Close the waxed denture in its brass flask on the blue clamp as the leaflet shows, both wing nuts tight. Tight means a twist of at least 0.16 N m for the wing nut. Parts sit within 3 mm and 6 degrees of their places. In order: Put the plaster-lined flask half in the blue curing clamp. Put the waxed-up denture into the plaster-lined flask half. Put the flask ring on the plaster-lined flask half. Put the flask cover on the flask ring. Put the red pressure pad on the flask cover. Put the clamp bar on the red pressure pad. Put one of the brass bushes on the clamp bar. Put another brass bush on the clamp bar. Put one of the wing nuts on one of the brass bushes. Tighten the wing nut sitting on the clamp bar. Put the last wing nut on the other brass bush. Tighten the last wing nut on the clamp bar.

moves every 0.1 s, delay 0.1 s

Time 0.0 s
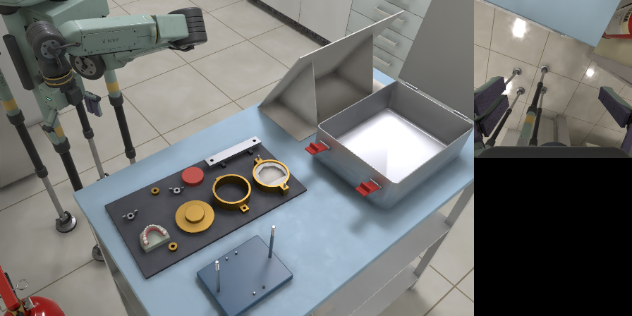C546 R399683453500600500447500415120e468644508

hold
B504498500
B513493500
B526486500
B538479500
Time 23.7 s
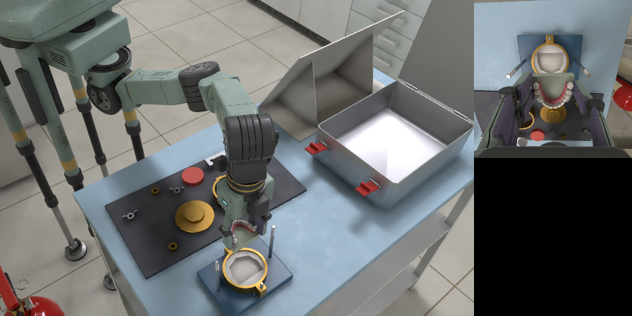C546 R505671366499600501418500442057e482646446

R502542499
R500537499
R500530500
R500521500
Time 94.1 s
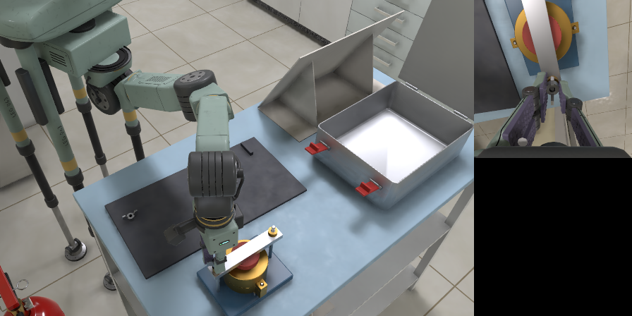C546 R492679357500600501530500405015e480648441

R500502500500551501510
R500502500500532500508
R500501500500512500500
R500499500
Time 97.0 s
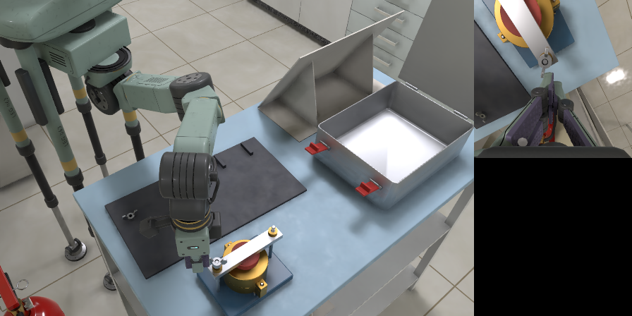C546 R483678355501600499511499401000e479647441

R524500519501489501500
R530501511501489501500
R531501499501489500500
R531500490500489500500
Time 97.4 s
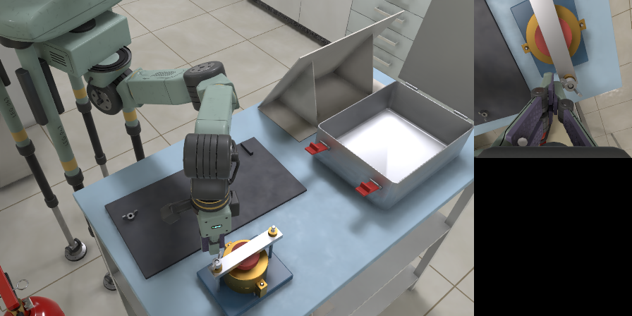C546 R491677363500600500527500404000e485647449

R522500480500489500500
R512501475500489499500
R492501475500489499500
R475500480500489499500
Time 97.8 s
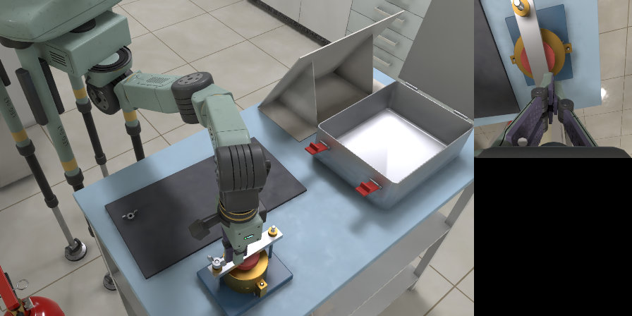C546 R501678357499600500543500410000e477648437

R469500481500490499500
R469500481499490499500
R474500496499489500500
R479500514500489500500
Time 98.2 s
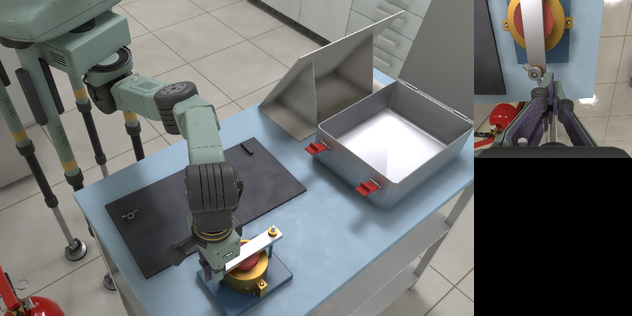C546 R490678348500600500557500418000e470648430

R489499527500489500500
R498499532500489501500
R510500530500490501500
R519500526500489501500
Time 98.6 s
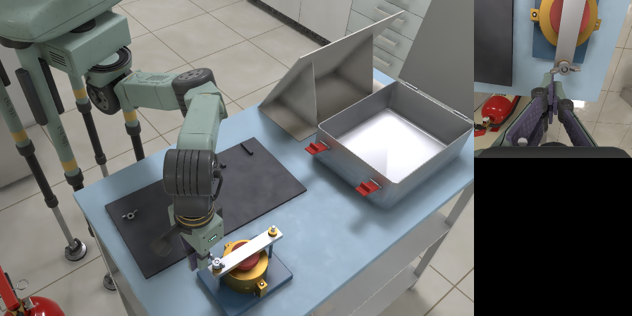C546 R484678357501600499570499429000e480646443

R526500516500489501500
R531500507501489501500
R530501495501489500500
R523501485500489500500
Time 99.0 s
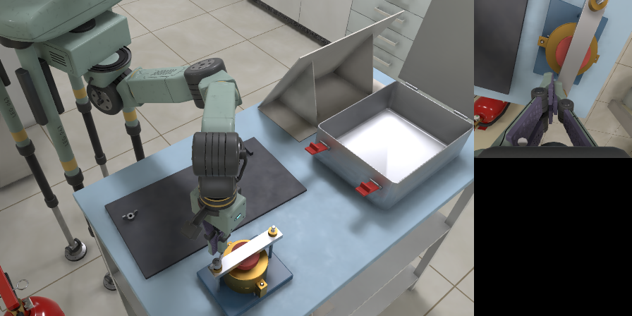C546 R495678364500600500581500441000e485646450

R506500477500490500500
R490501471500490499500
R483501466500489499500
R484500468500489499500
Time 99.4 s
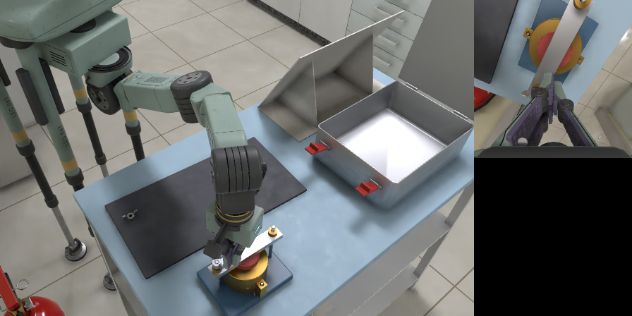C546 R499678356499600500589501455000e476647438

R479500483499489499500
R474500500499489499500
R476499516500490499500
R480499524500490500500
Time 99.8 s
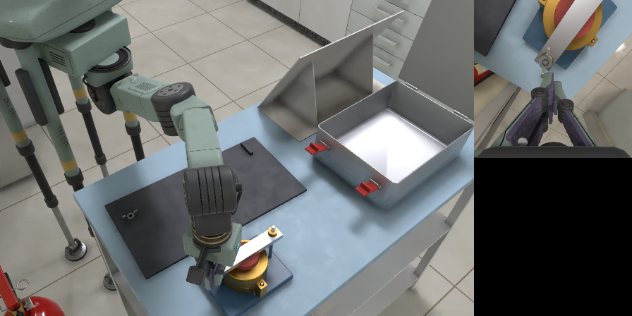C546 R490678348501600500596499471000e470647431

R491500530500489501500
R503500532500489501500
R514499527500489501500
R522499522500489501500
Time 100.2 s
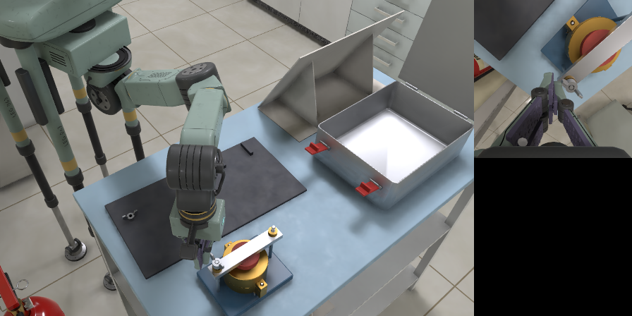C546 R485678360501600499599499486000e482645446

R528500512501489501500
R528500500501489501500
R519501484500489500500
R508501471500490500500
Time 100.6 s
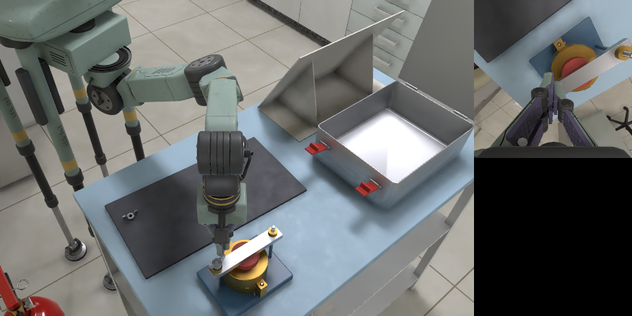C546 R496678365500600500600500503000e485645451

R504500466500490500500
R505500467500491499500
R496500476500491499500
R482500484500490499500
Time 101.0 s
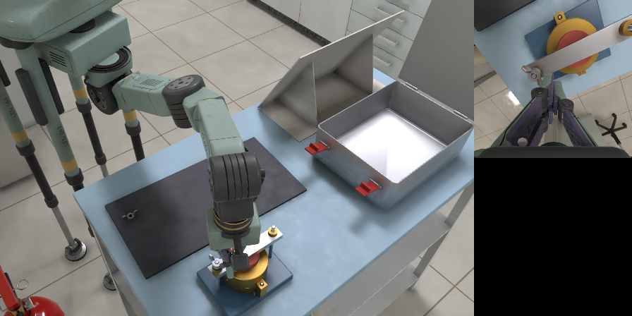C546 R499678352499600500598501518000e472647433

R473500494499489499500
R470500504499489499500
R474499516500490500500
R481499525500490500500
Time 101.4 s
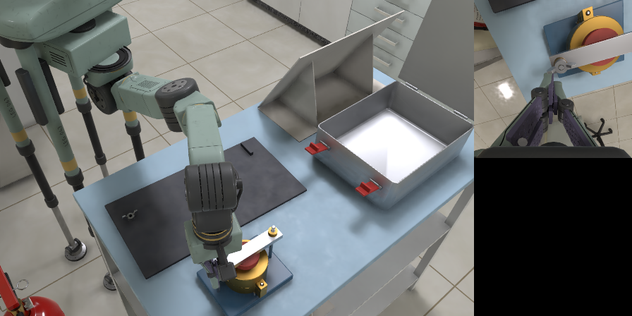C546 R490678350501600500594499534000e472646434

R492499529500489501500
R501500532500489501500e520490534
R506500523500492501500
R504500511
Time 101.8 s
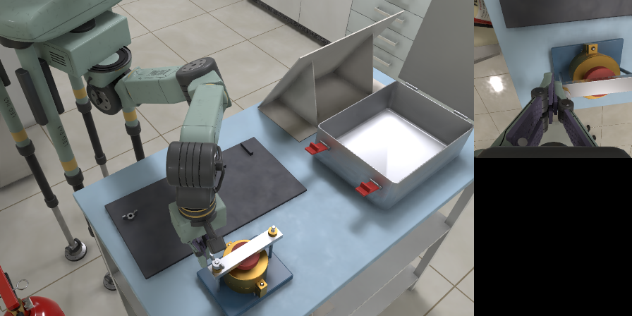C546 R485678361501600499587499549000e482642448

hold
hold
hold
hold
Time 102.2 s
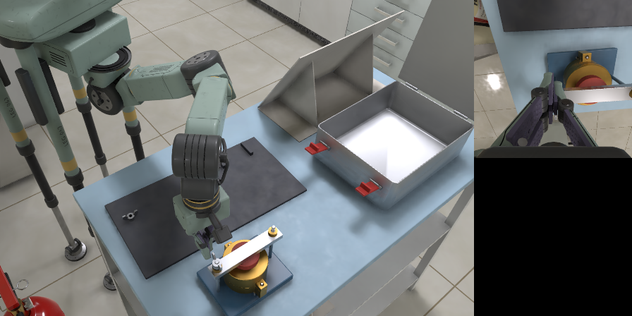C546 R486678364500600500586500551000e483642451

R501500500
hold
R501500500
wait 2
R500500500500500500536
hold
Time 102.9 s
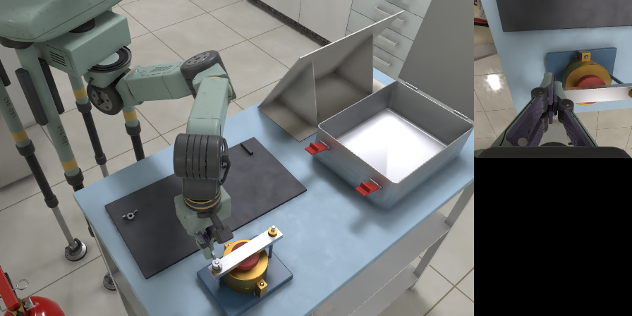C546 R486678364500600500586500551000e483642451

hold
hold
hold
hold
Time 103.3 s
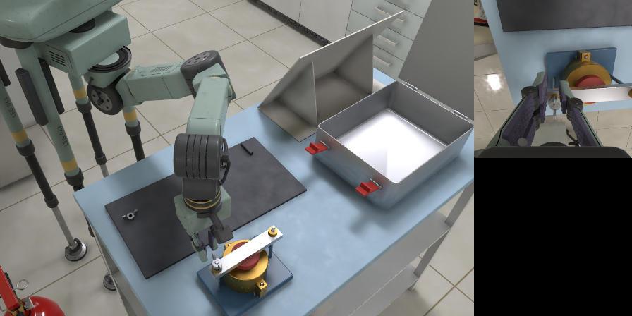C546 R486678364500600500586500551021e483642451

hold
hold
hold
R502501497
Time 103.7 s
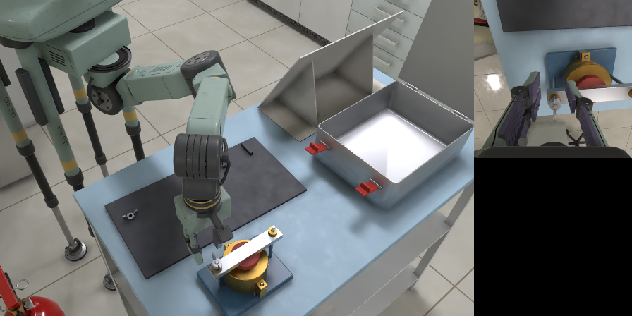C546 R486678364500600500586500551036e483642451

R505502493500501500500
R508504490500503500500
R510505487500504500500
R509504487500504500500
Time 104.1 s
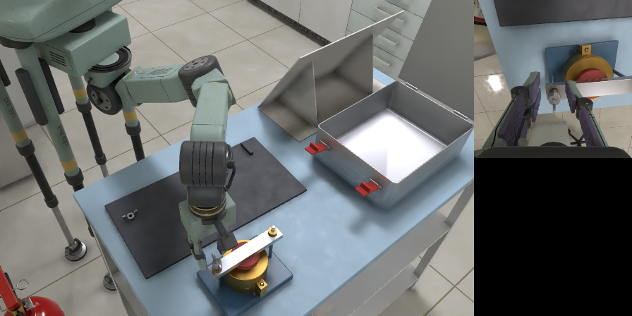C546 R489679361500600500587500549036e482643448

R507503489
R505502494
R502501498
hold
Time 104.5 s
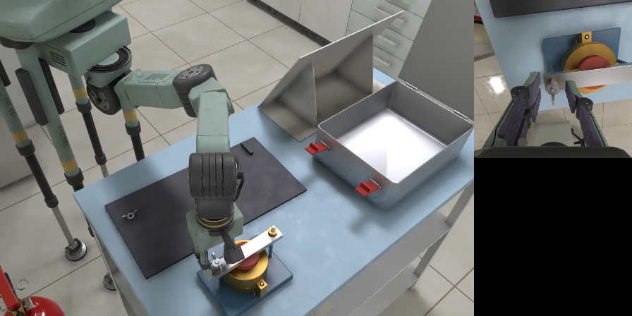C546 R492681357500600500589500546036e480645443

R500500500500501500464
hold
hold
hold
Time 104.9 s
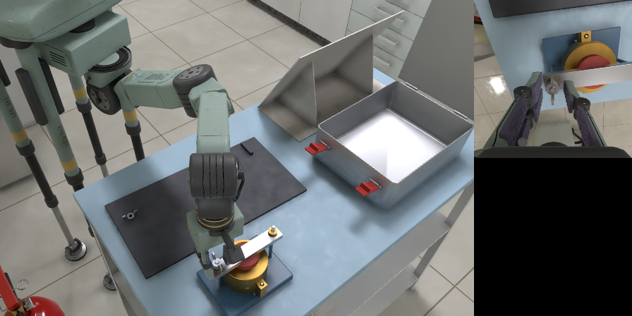C546 R492681357500600500589500546027e480645443

hold
hold
hold
hold
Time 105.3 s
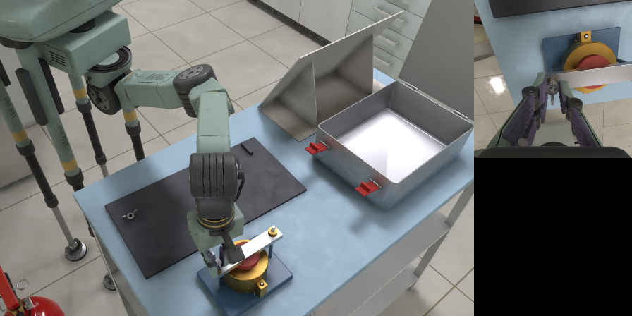C546 R492681357500600500589500546015e480645443

hold
hold
R499500499
hold
R499499499
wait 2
R499499499500523500500
R499499499500546500500
R499500499500554500500
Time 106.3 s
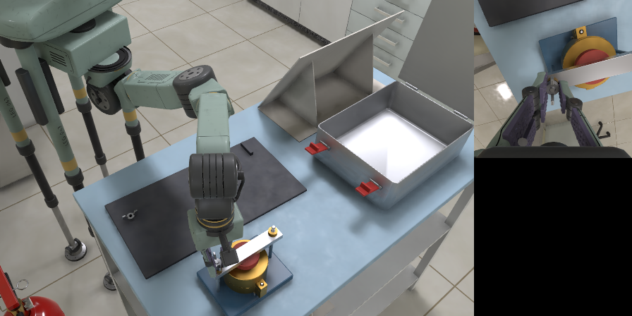C546 R492681357500600501597500524015e480646442

R499500499499553500500
R499499499500541500500
R499499500500528500500
R499499500500522500500
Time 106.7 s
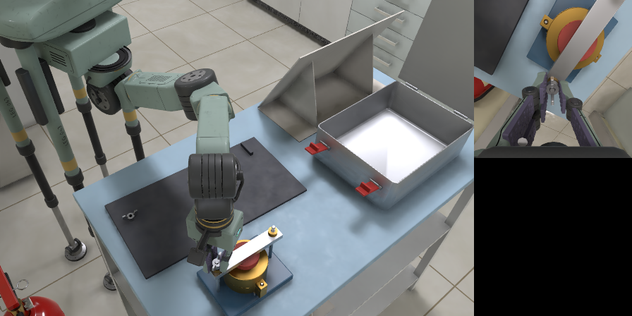C546 R492681357500600501591500458015e480647442

R499499500500520500500
R499499500500520501500
R499499500500520501500
R499499500500520500500
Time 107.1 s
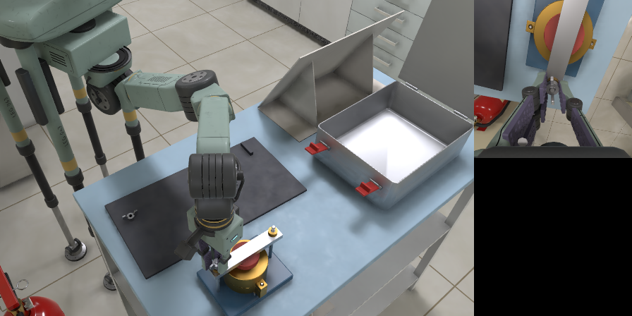C546 R492681357500600500574500433015e480648442

R499499500500521500500
R499500500500520500500
R500500500500519500500
R500500500500515500500
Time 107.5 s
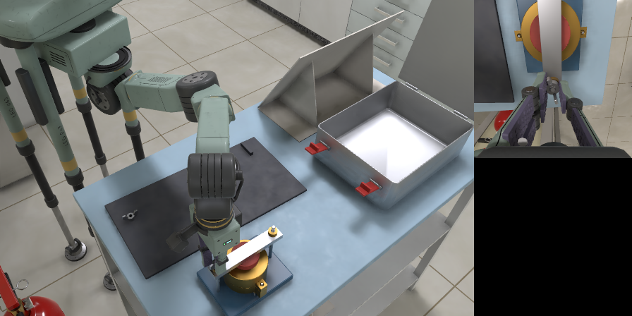C546 R491681357500600500551500414016e481648442

R500500500500509500500
R500500500500507500500
R500500500500507500500
R500500500500507500500
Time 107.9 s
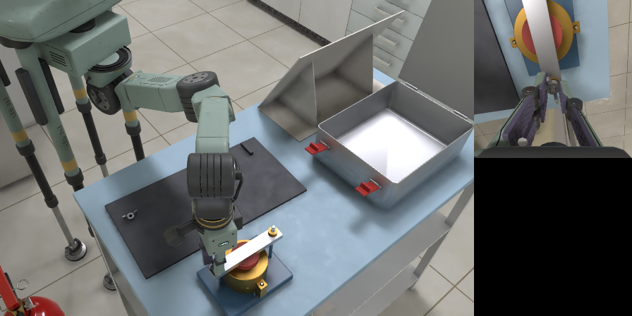C546 R491681357500600500538500408016e481649442

R501500499500507500500
R501500499500507500500
R501500499500507500500
R500500500500498500500
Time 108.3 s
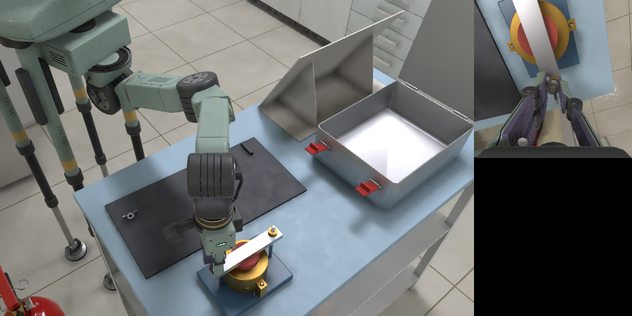C546 R491681357500600500529500404016e481649442

hold
hold
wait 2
R500500500500499500517
hold
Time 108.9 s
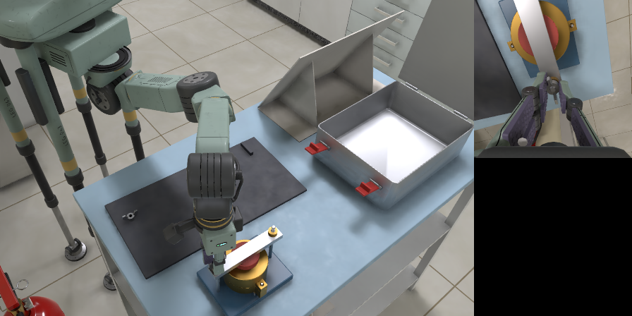C546 R491681357500600500532500405016e481649442

hold
hold
hold
hold
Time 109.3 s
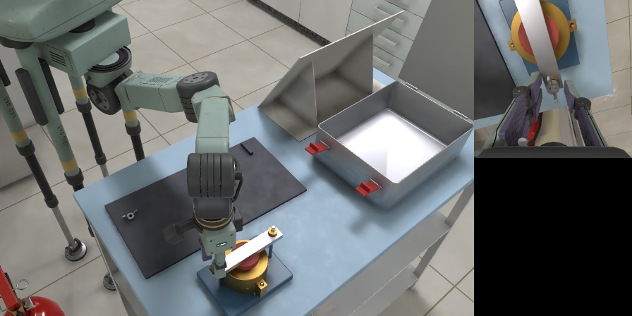C546 R491681357500600500533500405033e481649442

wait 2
R499491501
R497481502
R491477508
R483480515500499500500
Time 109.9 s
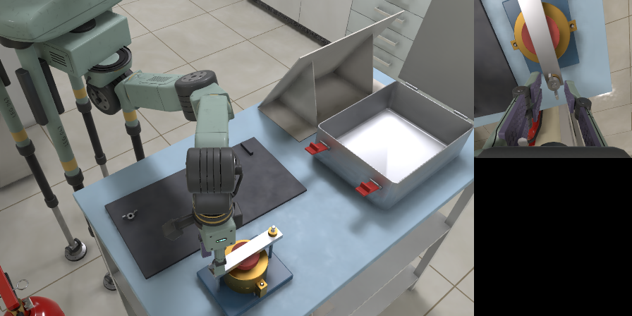C546 R491677357500600500533500405033e480647441

R474486523500497500500
R466492529500496500500
R462498533500496501500
R461501535501496501500
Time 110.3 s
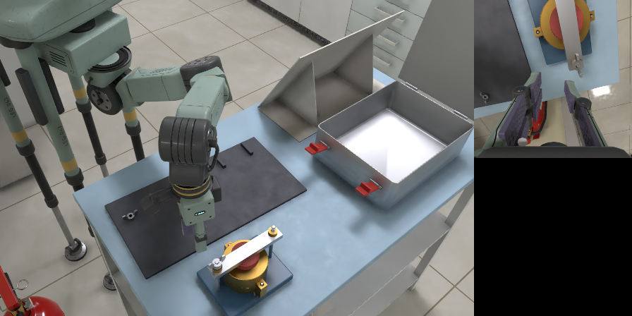C546 R480670366501600499536499407033e484643451

R462503534501495501500
R461505534501494501500
R462507534501494501500
R461510534501495502500
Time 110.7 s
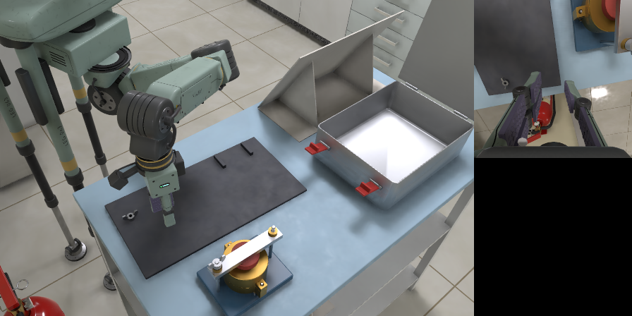C546 R464672381502600499543499410033e489640463

R461514533501495502500
R463518532500495501500
R467525530501495501500e508510510
R471531526501495501500e511520502
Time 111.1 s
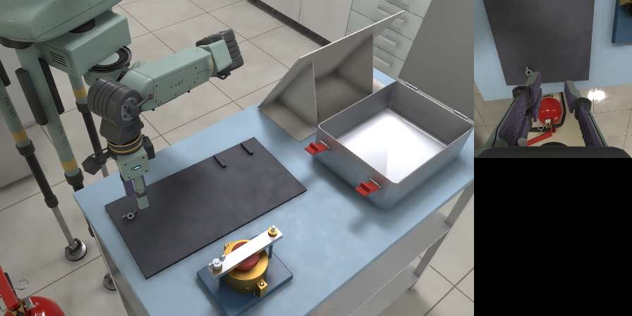C546 R447678396501600499550499413033e491639472

R478534518e511520500
R486532511500498501500
R493526506500498501500
R497519502
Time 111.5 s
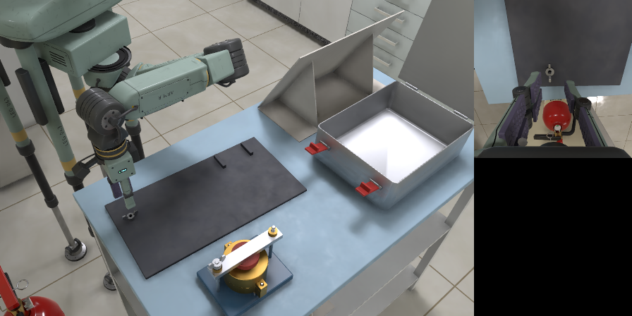C546 R438692404501600500554499416033e495646472

R499511501
R500503500500500501500
hold
hold
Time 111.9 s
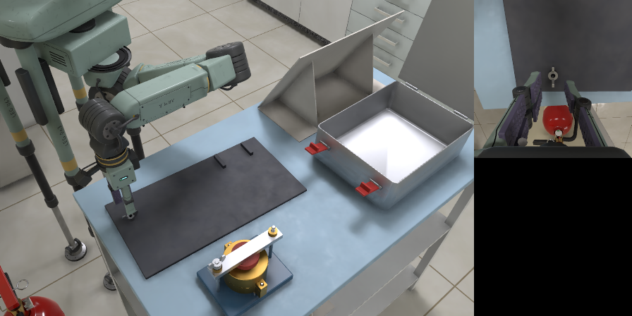C546 R437697405500600500555500417033e496648473

R500509500
R500519500
R500524501501500500500
R500523500
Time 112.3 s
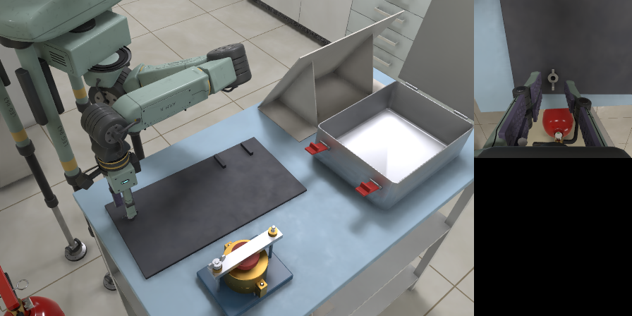C546 R437701405500600500555500417033e496650473

R500519500
R500513500
R500506500
R500502500
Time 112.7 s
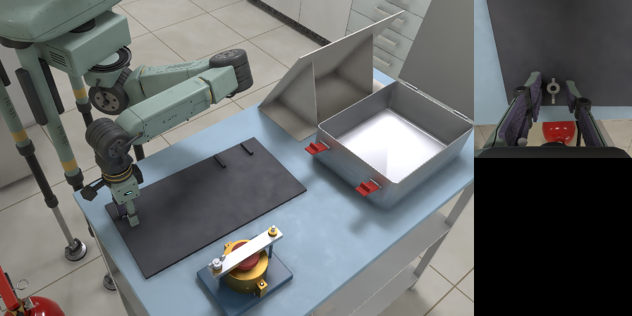C546 R437709405500600501555501417033e497653472

R500501500500500500467
hold
hold
hold
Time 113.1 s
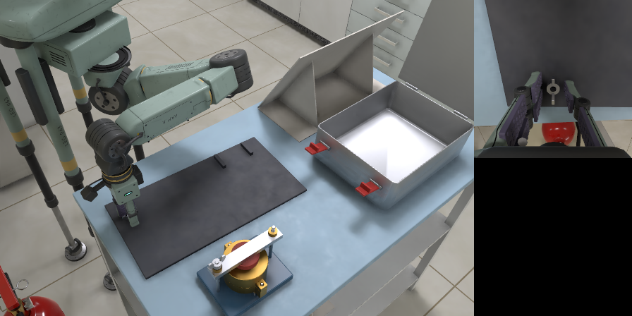C546 R437709405500600500555500417028e498653472

hold
hold
hold
hold
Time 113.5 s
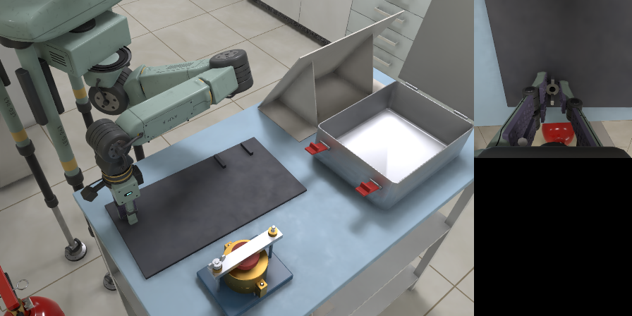C546 R437709405500600500555500417015e498653472

R500490500
R501477500
R503463499
R507455497
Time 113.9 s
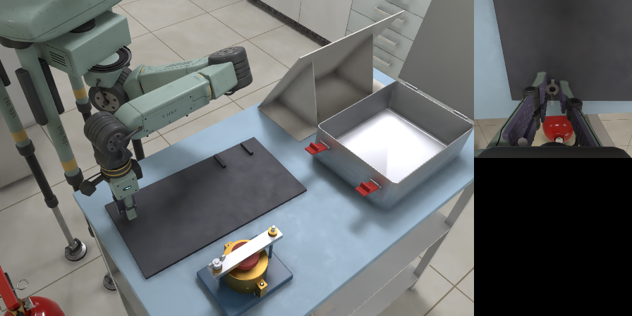C546 R437703405500600500555500417015e497651472

R516454494
R525457492
R534463489
R540469486
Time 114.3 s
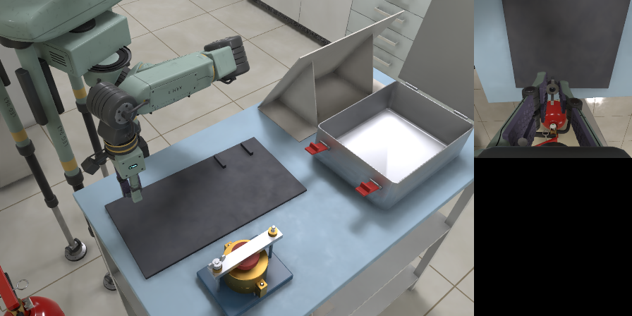C546 R445683402499600500555501417015e495645475

R545476484500501499500
R548482484
R549487484500501499500
R551490483
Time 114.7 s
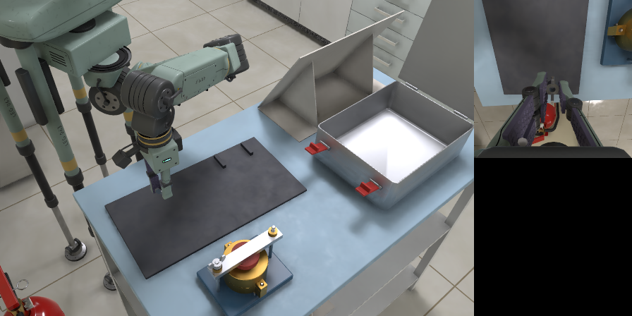C546 R465673396499600501554501416015e494644475

R551494483
R552496482
R552498483500501499500
R552499482
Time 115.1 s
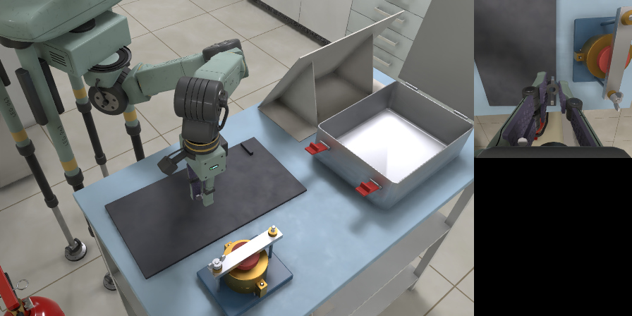C546 R487670388499600501554501416015e494645471

R551500482499501498500
R550501483
R545503485
R539505487
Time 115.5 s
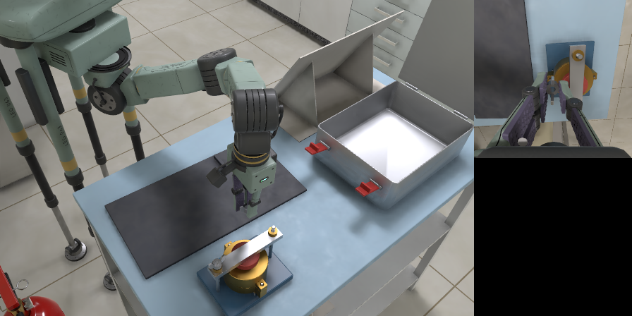C546 R509670381499600501553501415015e491646462

R529508490
R518510493
R509507497
R503503499
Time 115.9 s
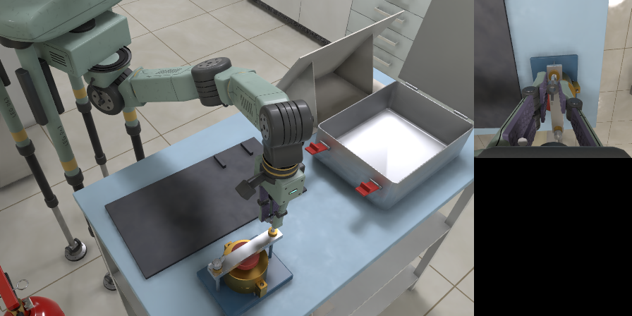C546 R520673377500600500553501415015e488647454

hold
hold
hold
R499502500500501500500
R499504499
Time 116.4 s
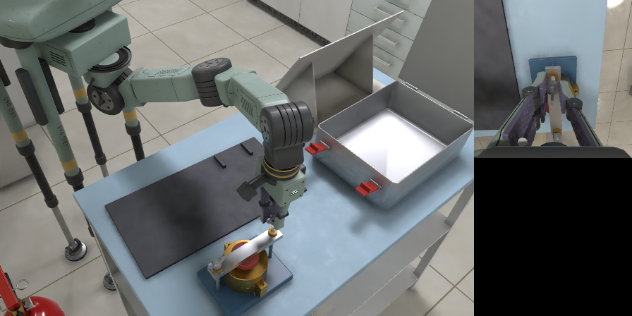C546 R520674377500600500553500415015e488648454

R500505499
R500505500500500501500
R500505500
R500505500
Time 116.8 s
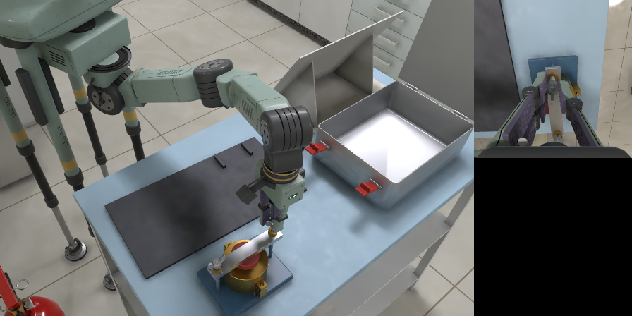C546 R520676377500600500552500414015e489649455

R500504500
R500504500
R500505500
R500505500
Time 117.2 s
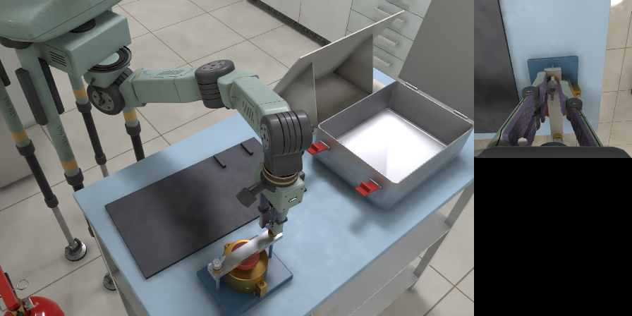C546 R520678377500600500552500415015e490650455

R500505500
R500504500
R500503500
hold
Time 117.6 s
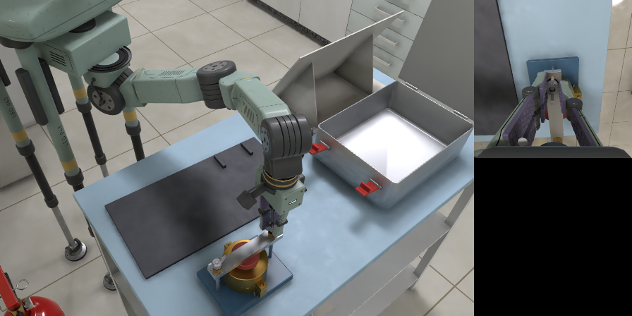C546 R520679377500600500552500415015e491651456

hold
R500502500500523500500
R499502500500546500500
R500502500500555500500
R500502500501551500510
